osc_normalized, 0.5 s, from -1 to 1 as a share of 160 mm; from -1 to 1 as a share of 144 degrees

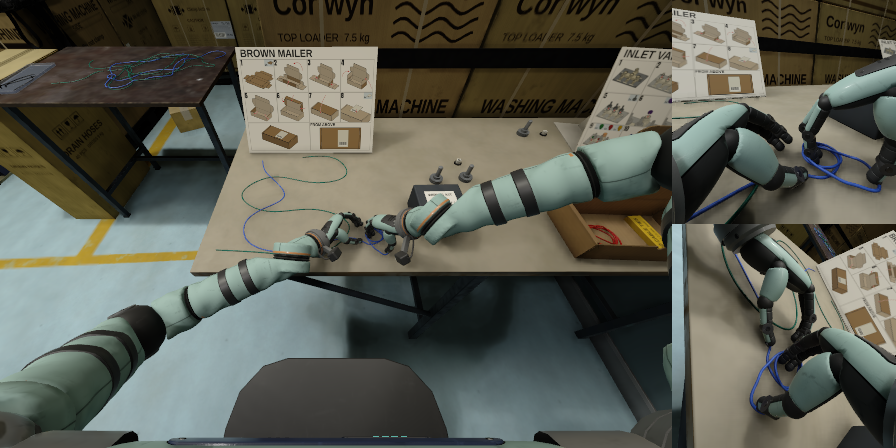R 439 -108 892, 0 -1 -100, 76 65 0, 45, tips 13 10 104, 17 68 105, 4 68 105. L 466 -58 896, 14 -78 -60, -97 2 -24, 32, tips 13 -17 105, 18 -61 105, 3 -62 105. Base. Head 0 49. Camera 108 -1 1410, 60 0 -80, 0 -100 0

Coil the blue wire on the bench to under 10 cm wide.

[0.022, -0.009, 0.004, 0.000, -0.001, 0.433, 0.43, 0.013, 0.145, -0.015, -0.001, -0.083, -0.007, -0.002, -0.046, -0.005, 0.004, 0.006, -0.002, 0.000, 0.000, 0.000, 0.13, 0.000, 0.000, 0.000, 0.000, 0.000, 0.000, 0.000, 0.000, 0.000, 0.000, 0.000, 0.000, 0.000, 0.000]
